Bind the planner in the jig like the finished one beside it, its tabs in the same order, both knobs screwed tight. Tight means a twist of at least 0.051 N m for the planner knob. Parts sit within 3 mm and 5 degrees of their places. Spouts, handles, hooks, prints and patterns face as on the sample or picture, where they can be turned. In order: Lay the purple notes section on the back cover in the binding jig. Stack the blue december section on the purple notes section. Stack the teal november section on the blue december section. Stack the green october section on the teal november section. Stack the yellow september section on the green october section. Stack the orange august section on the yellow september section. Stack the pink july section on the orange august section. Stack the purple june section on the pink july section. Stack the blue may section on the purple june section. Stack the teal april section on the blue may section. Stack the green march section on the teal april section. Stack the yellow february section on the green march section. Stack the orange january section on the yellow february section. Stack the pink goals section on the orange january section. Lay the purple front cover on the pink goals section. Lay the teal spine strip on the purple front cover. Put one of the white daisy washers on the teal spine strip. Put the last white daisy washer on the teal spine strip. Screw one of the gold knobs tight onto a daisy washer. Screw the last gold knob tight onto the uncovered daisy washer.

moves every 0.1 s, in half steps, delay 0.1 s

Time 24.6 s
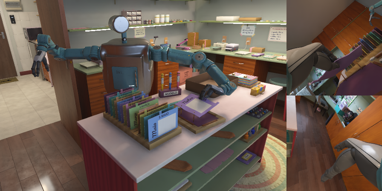C523 R336589565500600500483500401096t515488623i521606624m504606625e334576652 L586621518428554456546584528000t515460625i521447626m504446625e597582591

L502506501
L500512500502500496500
L500516500504500493500
L498526499509500487500
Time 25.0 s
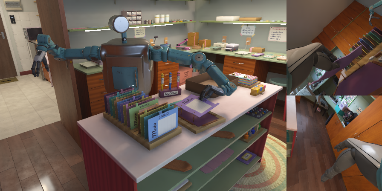C523 R336589565500600500483500401096t515488623i521606624m504606625e334576652 L586623518429556457548583529000t515460625i521447626m504446625e596583590

L496538498514500478500
L495550497515500474500
L495556497515500474500
L496548498514500478500
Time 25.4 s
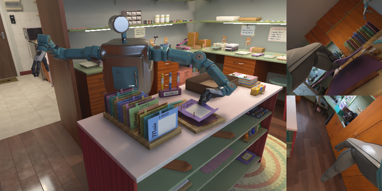C523 R336589566500600500483500401096t515488623i521606624m504606625e334576652 L585632518439570463560571536000t515460625i521447626m504446625e597582591

L496534498510500485500t501489496
L498516499506500492500t501490496i500506498m500503499
hold
L501500498
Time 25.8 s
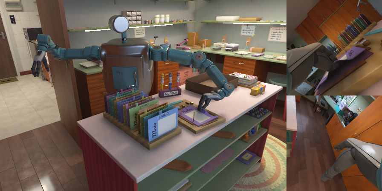C523 R336589565500600500483500401096t515488623i521606624m504606625e334576652 L585639517446578468566563541000t515460624i521447626m504446625e597582590

hold
hold
Lt500493498i500505498m500502499
Lt500498500i500502500m500501500
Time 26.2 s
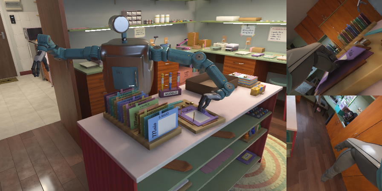C523 R336589565500600500483500401096t515488623i521606624m504606625e334576652 L585639517446578468566563541000t515460624i521447626m504446625e596582590

Lt500501500i500499500m500499500
Lt500501500i500498500m500498500
Lt500501500i500497500m500497500
Lt500502499i500497500m500497500
